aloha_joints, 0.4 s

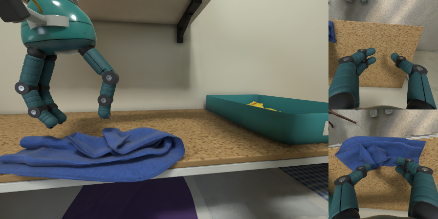R joints 139 27 -87 93 109 -87 7, 415 83 850, -1 -11 -99, 7 99 -11, 56, tips 0 -37 146, 12 36 147, -12 36 147. L joints 113 105 -67 111 108 -97 -54, 446 385 915, -1 0 -100, 0 100 0, 34, tips 0 26 145, 12 -25 146, -12 -25 147. Torso joints 321. Base. Camera 180 -14 897, 97 -14 -19, -15 -99 0
[1.981, 1.824, -1.166, 1.936, 1.889, -1.697, -0.945, 0.27, 0.000, 0.026, 0.145, 0.012, -0.025, 0.146, -0.012, -0.025, 0.147, 2.427, 0.477, -1.521, 1.620, 1.901, -1.514, 0.116, 0.44, 0.000, -0.037, 0.146, 0.012, 0.036, 0.147, -0.012, 0.036, 0.147, 0.321, 0.000, 0.000, 0.000]

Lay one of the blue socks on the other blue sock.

[1.981, 1.824, -1.166, 1.936, 1.889, -1.696, -0.945, 0.27, 0.000, 0.026, 0.145, 0.012, -0.025, 0.146, -0.012, -0.025, 0.146, 2.406, 0.413, -1.476, 1.552, 1.862, -1.426, 0.183, 0.45, 0.000, -0.037, 0.146, 0.012, 0.036, 0.147, -0.012, 0.035, 0.147, 0.321, 0.000, 0.000, 0.000]
